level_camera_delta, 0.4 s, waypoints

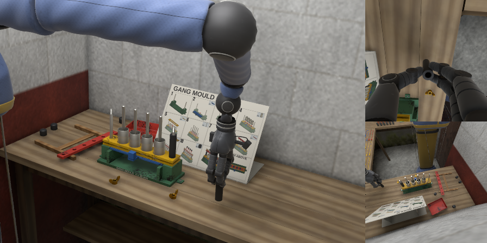R 168 744 1310, 0 100 0, -49 0 -87, 10, tips 0 -17 175, 15 16 177, -15 17 177. Base. Camera 860, 2 39 92, 100 -6 0

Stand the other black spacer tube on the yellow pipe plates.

R420437553499500501490t500521490i500483493m500482493 B500500500
